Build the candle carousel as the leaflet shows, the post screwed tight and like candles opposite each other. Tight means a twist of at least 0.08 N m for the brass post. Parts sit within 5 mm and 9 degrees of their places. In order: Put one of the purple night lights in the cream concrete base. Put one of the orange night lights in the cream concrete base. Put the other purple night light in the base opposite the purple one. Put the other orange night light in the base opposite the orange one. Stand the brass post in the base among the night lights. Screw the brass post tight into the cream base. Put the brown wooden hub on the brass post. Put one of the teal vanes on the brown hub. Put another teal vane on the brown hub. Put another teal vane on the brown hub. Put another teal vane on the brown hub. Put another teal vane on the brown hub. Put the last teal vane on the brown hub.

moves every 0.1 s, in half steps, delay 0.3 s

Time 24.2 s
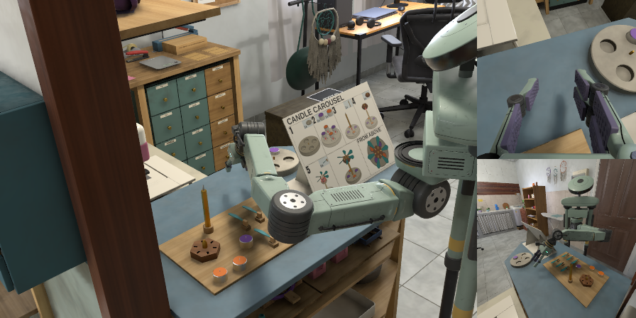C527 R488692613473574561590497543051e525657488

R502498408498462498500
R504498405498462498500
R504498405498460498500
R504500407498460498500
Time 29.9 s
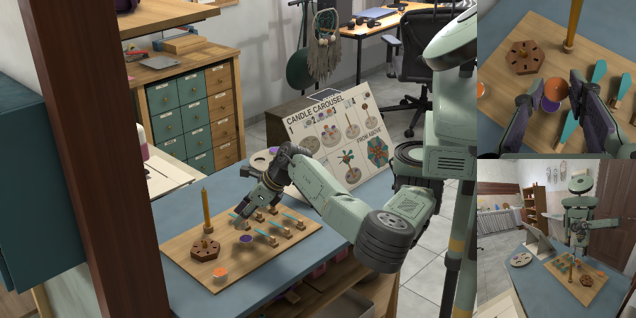C527 R492691545441578520533500594037e565647449

R503500579502538500500
R503500579500540500500
R504502581500540500500
R504500581500540500500
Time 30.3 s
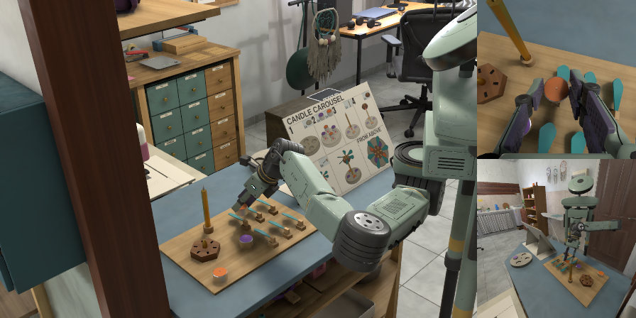C527 R493691562449578536558500581037e556649454

R504500581502540500500
R503500579502540500500
R504500581502540500500
R505500578500540500500
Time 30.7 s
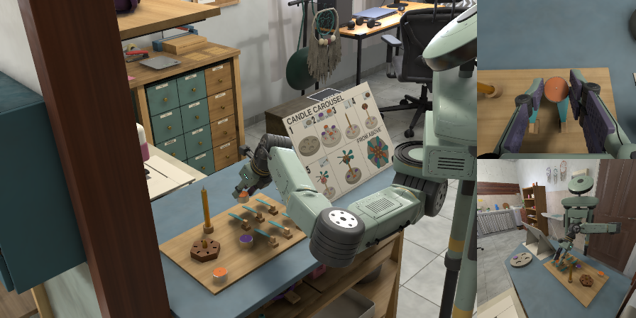C527 R494692581464579550581500559037e542653464

R506500580500540502500
R507500578500540502500
R513500575502538500500
R517500574502540500500
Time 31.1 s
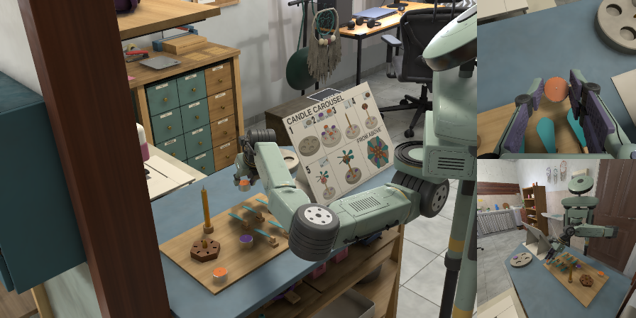C527 R494692598480578559595500532037e532657476

R520500571500540500500
R524500569500540500500
R530500568500538500500
R533500565502538502500
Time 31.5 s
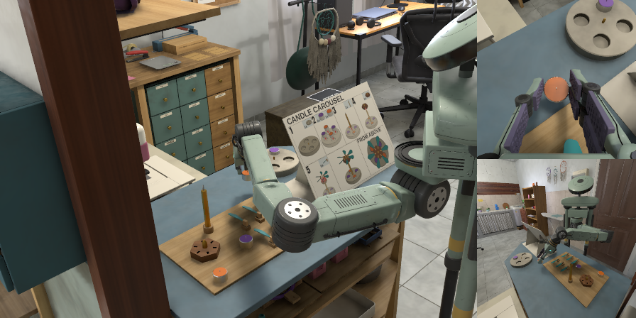C527 R498692613498578562600500504037e524662490

R539500564502540502500
R543500561500538500500
R547500560500538500500
R550500557500538500500
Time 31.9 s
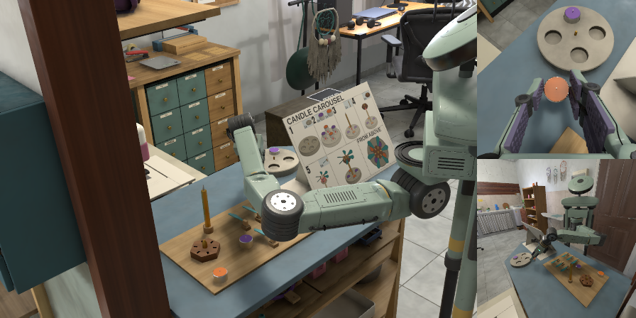C527 R503692626513578561598500479037e519664501

R556502554500540500500
R558500554500540500500
R558500554500538500500
R557500552500538500500
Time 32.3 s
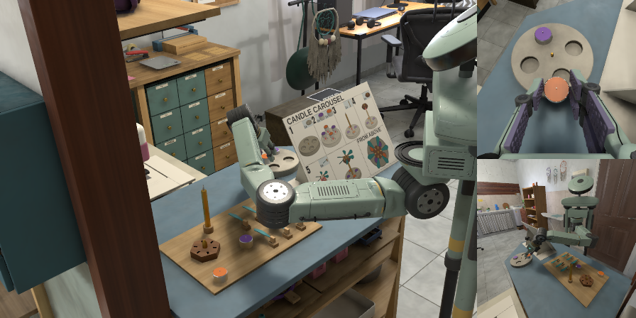C527 R515692639532578554586500449037e516667521

R554504548500536500500
R547506544500532500500
R535510532502522500500
R522512520502514500500
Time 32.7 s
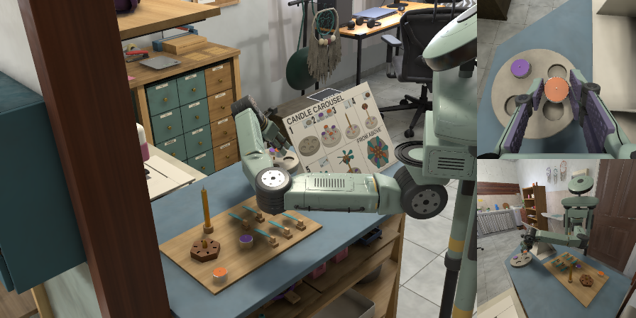C527 R525692649544578544571500430037e516667534

R510512508500506500500
R503508504
hold
hold
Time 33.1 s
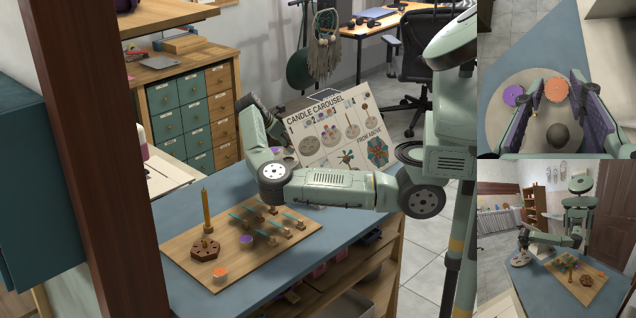C527 R532694655550578538560500420037e517668545

hold
R500512500
R498524502498502502500
R498528502
R500524502500500500500
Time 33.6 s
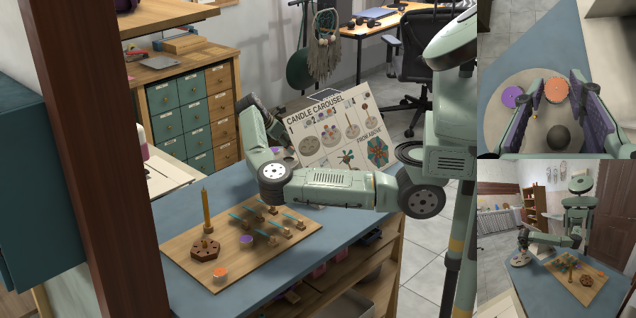C527 R532696655550578537560500420037e517669546

R500520500
R500516500
R500510500
R500504500
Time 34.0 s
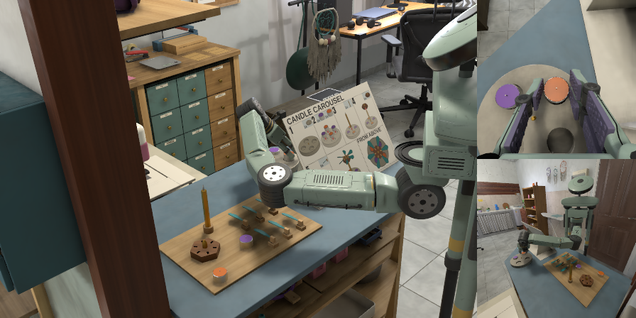C527 R532700656550578537559500420037e517671546

hold
hold
R500500500500500500511
hold
hold
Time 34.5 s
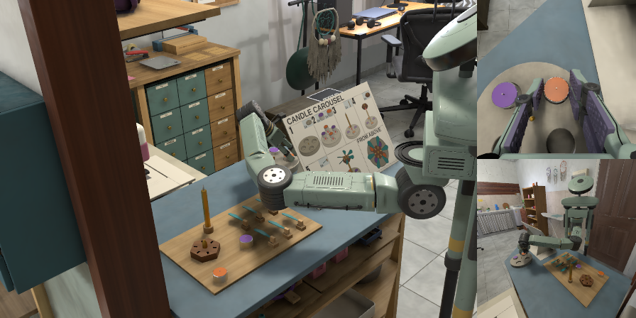C527 R532702656550578537559500420037e517672546

hold
hold
hold
hold
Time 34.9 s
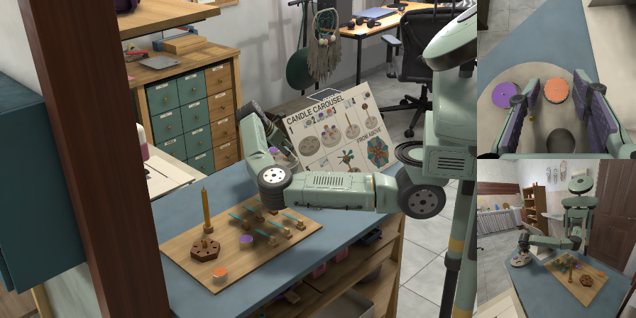C527 R532702656550578537559500420048e517672546

hold
R500478500500498500500
R498458498500494500503
R486450489500482500500
R473460479500468500500
R459474467500462500500
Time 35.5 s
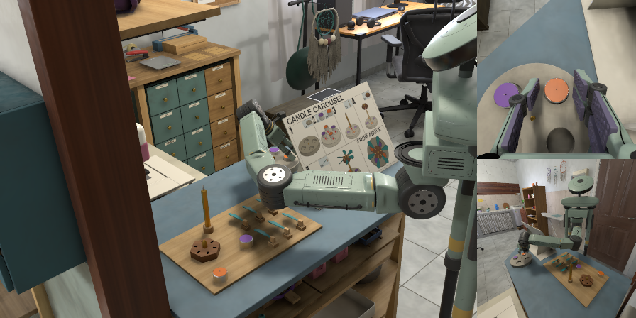C527 R532698656549578538561500421049e517670546

R451484461500460500500
R447492458500460500500
R446496456500460500500
R446496456500460500500
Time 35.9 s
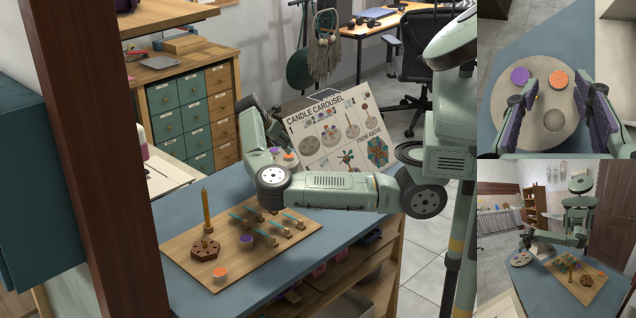C527 R525692650540579547576500436051e516667537

R444496456500460500500
R444496456500460500500
R444496454500460500500
R446496456500460500500
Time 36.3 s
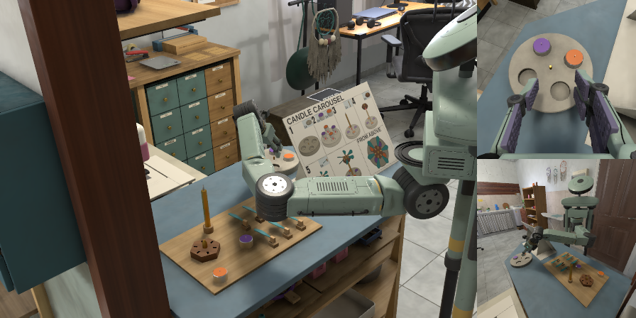C527 R513691640522579558593500464051e516664518

R446496454500460500500
R448496455500462500500
R446496454500460500500
R448496455500460500500
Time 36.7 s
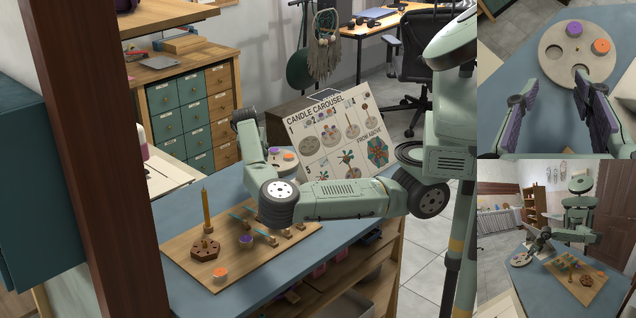C527 R503690632507578562599500489051e518661509

R450496453500460500500
R456496452498460500500
R462496450498460500500
R467496447500460500500
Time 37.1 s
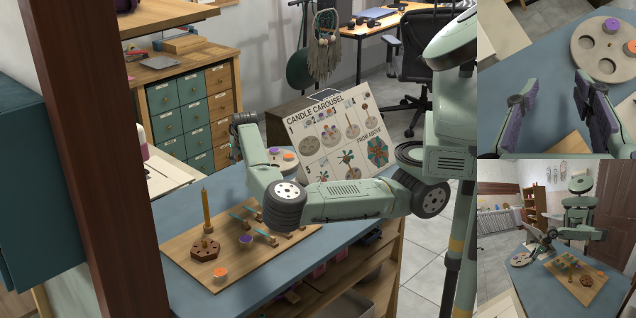C527 R490689621487578561598500521051e522655497

R473496446500460500500
R479496443500460500500
R485496444500460500500
R490496439500460500500
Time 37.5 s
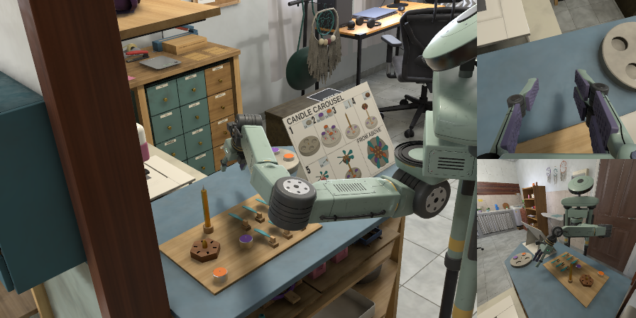C527 R483688610470578554587500549051e526648490

R496496438498460500500
R502496438498460500500
R508496435500460500500
R512496435500460500500e519498472
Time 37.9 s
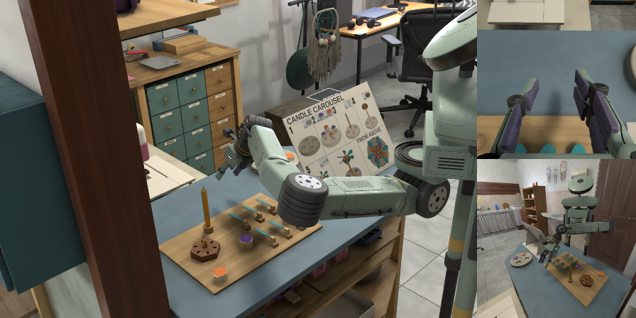C527 R481688599457578545573500569051e530643485

R515496434500460498500e513508475
R517498433500460498500e518496478
R517496431498460500500e522484479
R517496431498460500500e513504481
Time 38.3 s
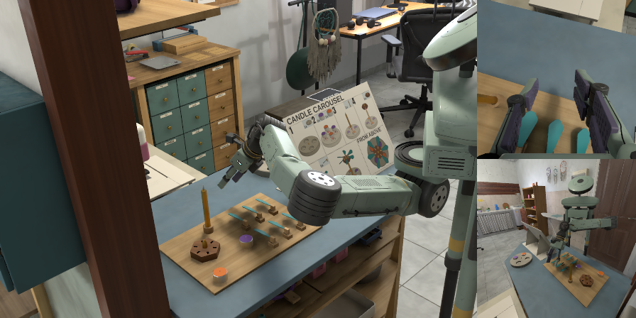C527 R483687586446578531550500587051e535639479

R517496431498460498500e507514482
R519498429500458498500e513500485
R519496433500458500500
R519496431498458500500
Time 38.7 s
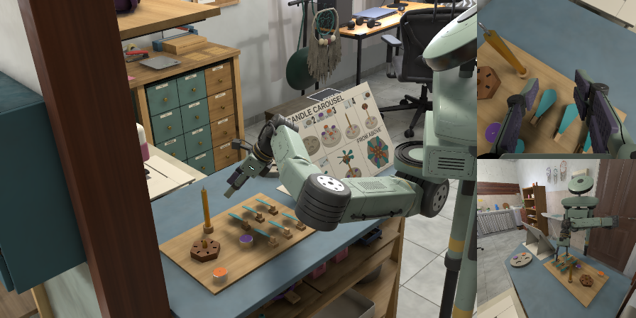C527 R487686569439578512519500598051e540640472

R517498433498460498500
R519498431498460498500
R519502433500460498500
R516518438500464498500
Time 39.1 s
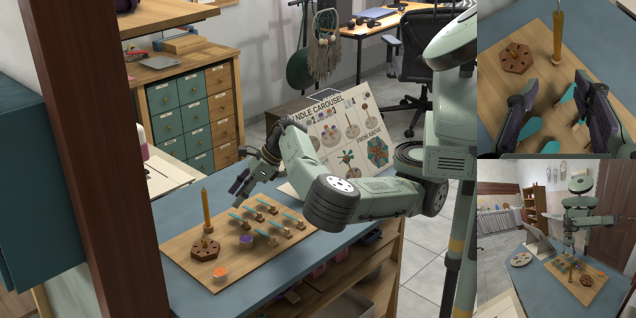C527 R491685555438578494490500599051e544636469

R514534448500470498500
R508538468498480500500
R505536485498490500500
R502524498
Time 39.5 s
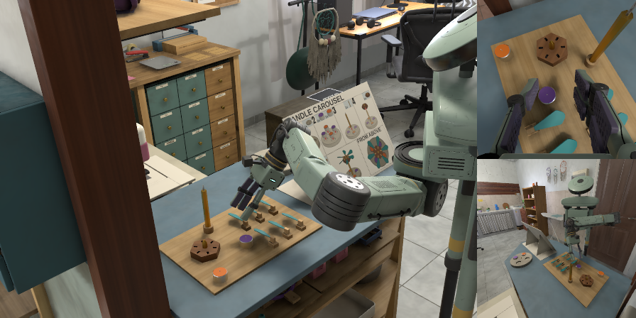C527 R495688542442579479465499594051e548635467

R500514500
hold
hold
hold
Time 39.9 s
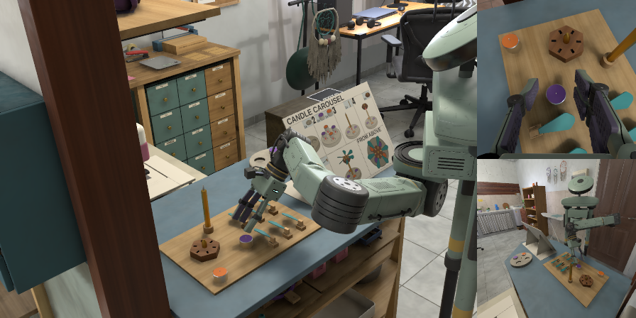C527 R495694540443578475461500592051e547636467

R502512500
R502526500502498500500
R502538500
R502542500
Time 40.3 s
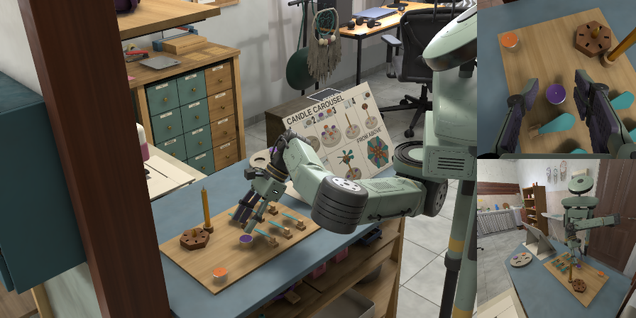C527 R495694540443578475461500592051e547636467

R502536500
R500528502
R500514502
R500506500
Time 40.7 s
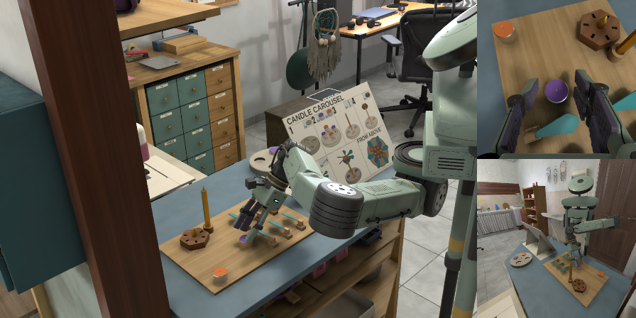C527 R496703540443579475460500592051e545640467

hold
R500500500500500500473
R500500500
hold
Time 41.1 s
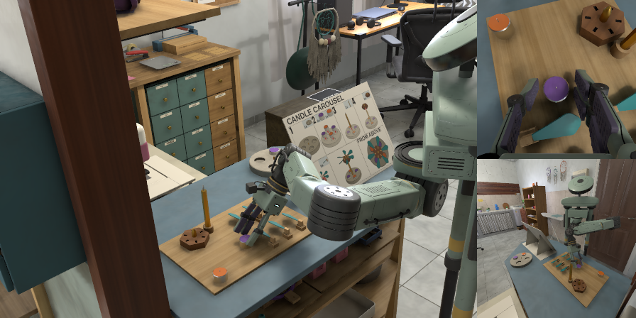C527 R496705540443579476460500592051e544641467

hold
hold
hold
hold
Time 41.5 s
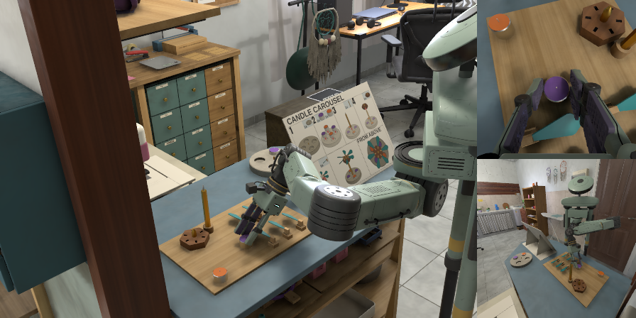C527 R496705540443579476460500592037e544641467

hold
hold
hold
R500480500500504500500
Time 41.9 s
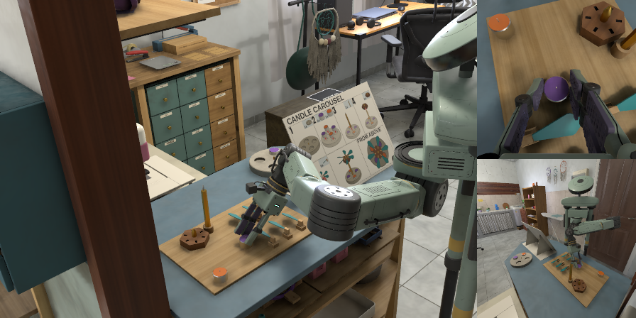C527 R496705540443579476460500592037e544641467

R500460502500510500500
R500444508500522500500
R500442518500532500500
R498456533500538500500
R499476547500540500500
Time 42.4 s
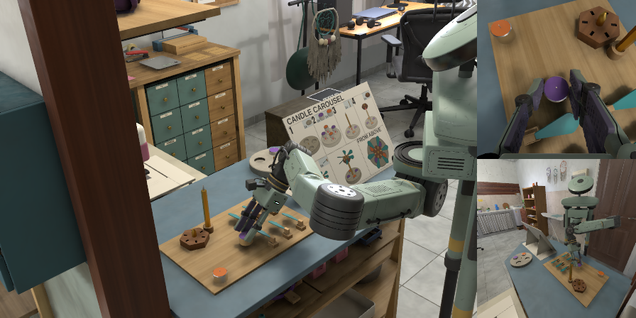C527 R496699540442579478464500593037e547638465

R499492555500540500500
R498498562500540500500
R498500562500540500500
R500500561502540500500
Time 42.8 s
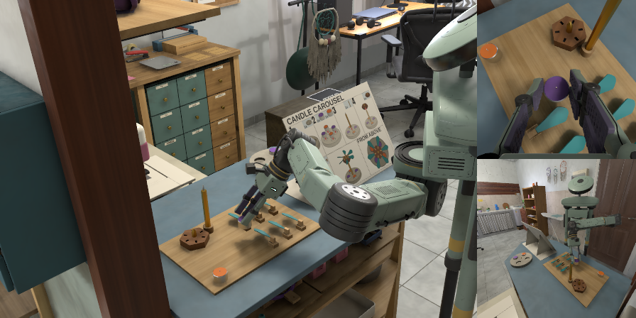C527 R496692547439579492487500599037e550638463

R500500561502540500500
R500500563502540500500
R502502561500540502500
R502500561500540502500
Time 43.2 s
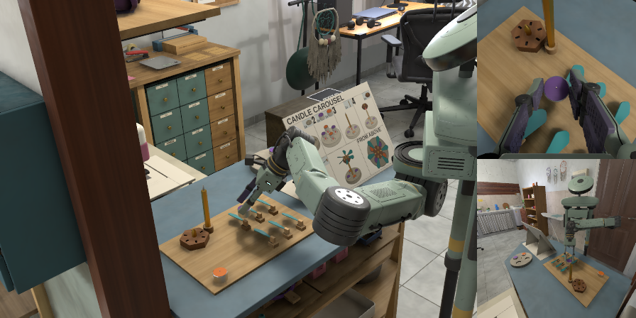C527 R495691561440579512520500598037e546643464

R500500561502540500500
R500500561502540500500
R500500563502542500500
R502500561500540500500
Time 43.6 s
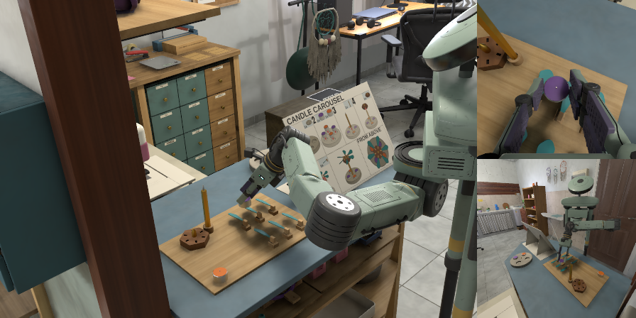C527 R495691574445579529547500588037e542646467

R502500561500540500500
R501500559500538500500
R501500559502540500500
R502500561502540502500
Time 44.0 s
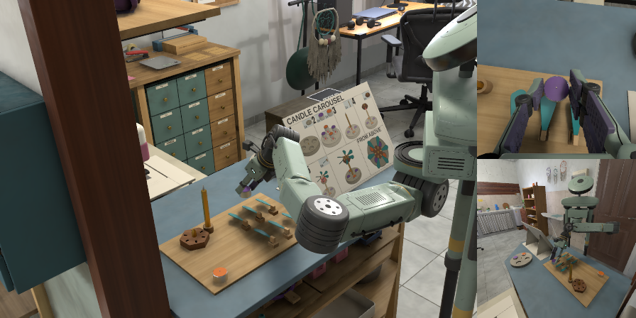C527 R495692585455579542568500573037e538650471

R504502560502540502500
R507502558500540500500
R509500557500540500500
R511500555500538500500
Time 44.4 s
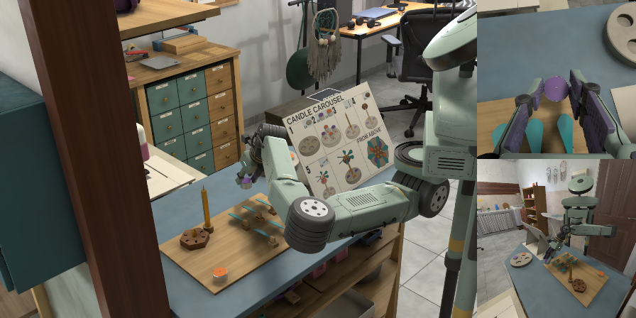C527 R496692598469579553586500551037e532655477

R515500556500540500500
R517500554500540500500
R521500553502540502500
R525500552502538502500
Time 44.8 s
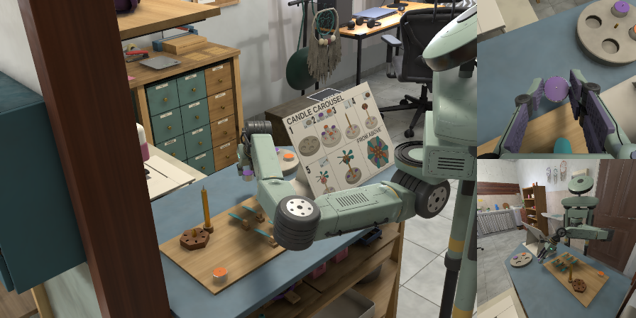C527 R498692612488579560598499521037e524660489

R528500551502538500500
R532500549500540500500
R534500548500540500500
R536500548500540500500
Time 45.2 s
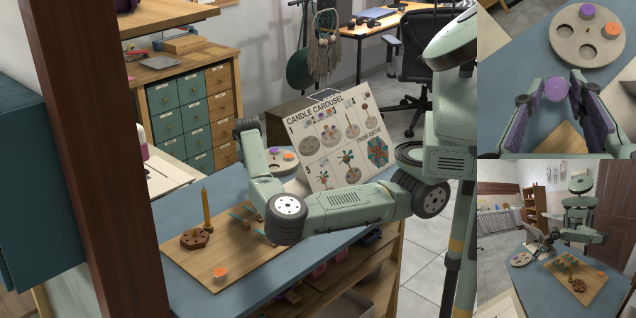C527 R502692623505578562600500493037e519665500

R538500548500540500500
R538502546500538502500
R535502544500536502500
R532506539500532500500
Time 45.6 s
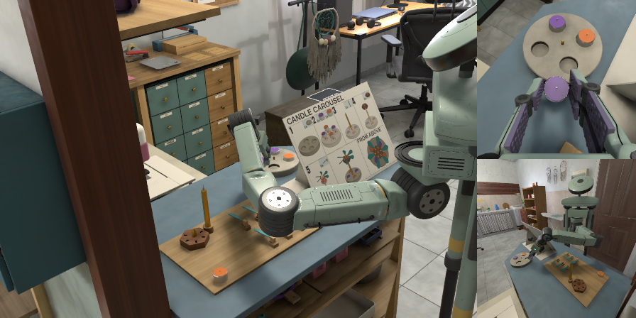C527 R509692633523578558593499464037e516667514

R523510526500522500500
R513514516500514500500
R505512507
R503508504
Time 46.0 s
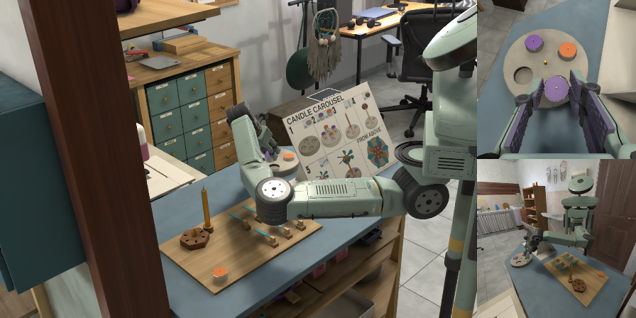C527 R516693641535578551583500443037e515668525

R500504502500500500500
hold
hold
hold
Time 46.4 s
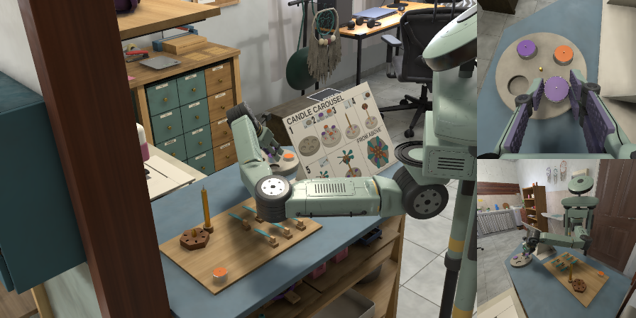C527 R518695643538578549579500438037e515670528

R500512500
R500524500498500498500
R500528500
R500522500
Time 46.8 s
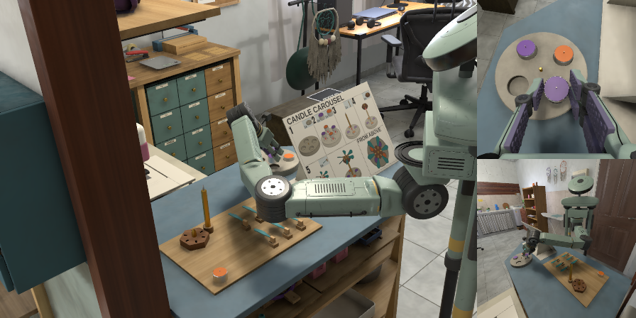C527 R518695643538578549579500438037e515670528

R500520498
R500518498
hold
hold
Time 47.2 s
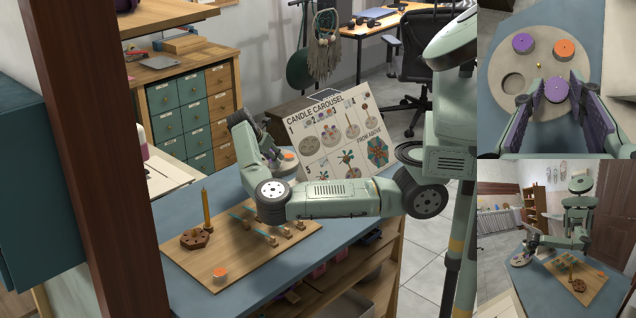C527 R518700643539579548579499438037e515672528

hold
R500500500500500500510
hold
hold
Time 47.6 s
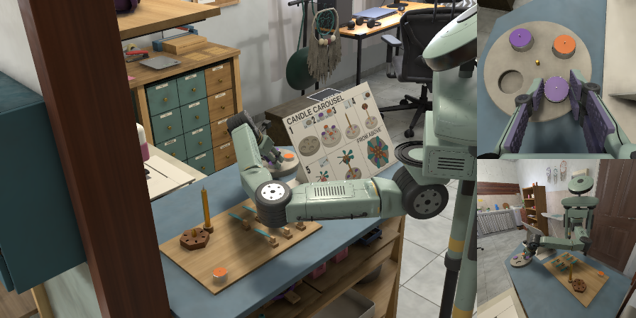C527 R518702643539579548579499438037e515673528

hold
hold
hold
R498480500
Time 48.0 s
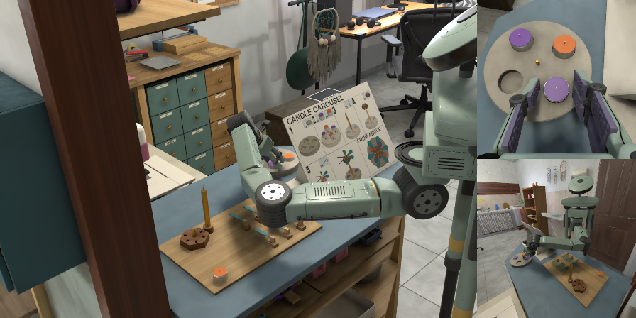C527 R518702643539579548579499438047e515673528

R498460498500494500503
R491452484500482500500
R481460465500470500500
R472472449500464502500
R468488439500462502500
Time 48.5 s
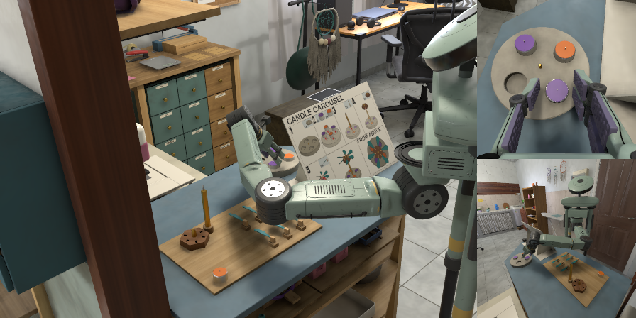C527 R517696642536579550582499443050e515670526

R464498434500462500500
R462498432500462500500
R462498432500462500500
R462498432500462500500
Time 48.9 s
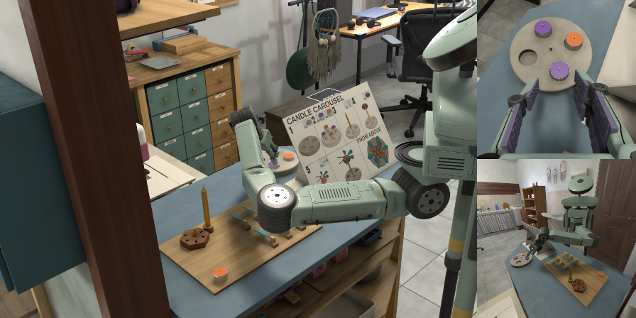C527 R511692630521579558594500467050e517667509

R462500430500460500500
R462500430500460500500
R462500430500460500500
R462500430500462500500
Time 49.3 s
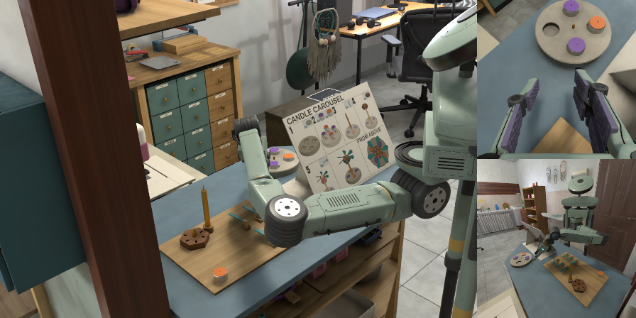C527 R504692617506579561600500491050e521665496

R464498432500462502500
R464498430500462502500
R466498431500462500500
R467500427500460500500
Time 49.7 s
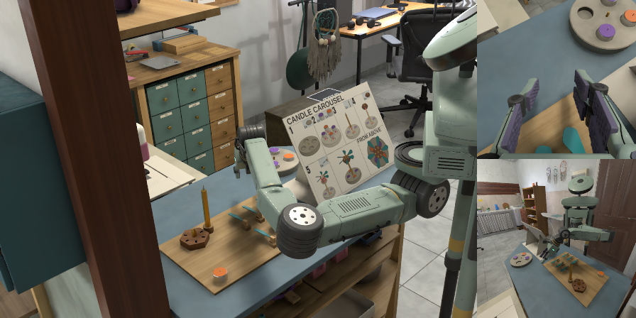C527 R496692603488578561598500519050e528662482

R472500428500460500500
R475500427500460500500
R477500427500462500500
R479500425500460500500
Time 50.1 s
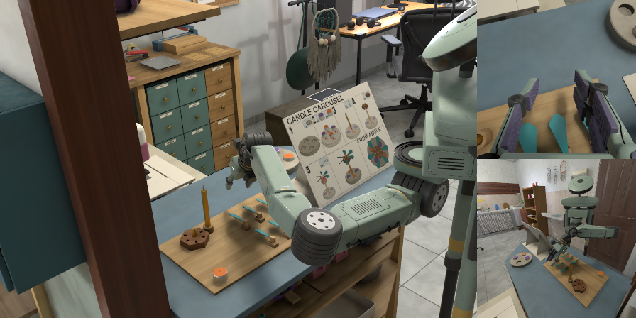C527 R489692588471578555589501546050e536658471

R481498424500460500500
R483498424500460500500e537492468
R487500423498462500500e537490470
R491500422498460500500
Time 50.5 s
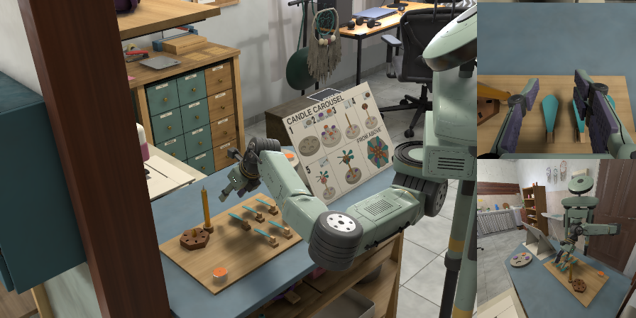C527 R484691570454578544569500572050e546654460

R493500422500460500500
R493498422500462502500
R492500420500462502500
R494500420500460500500
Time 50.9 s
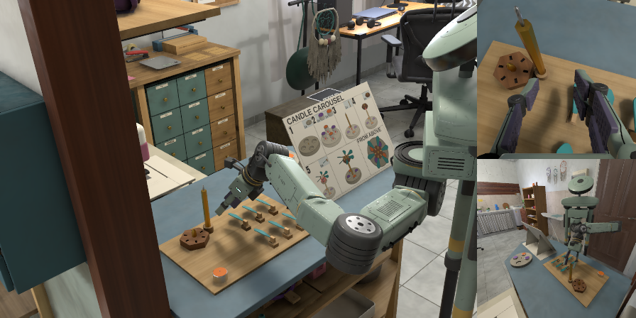C527 R482691554444577529546500589050e554651455

R497500421500460500500
R497498421498460500500
R495498422498460500500
R495500422500462500500
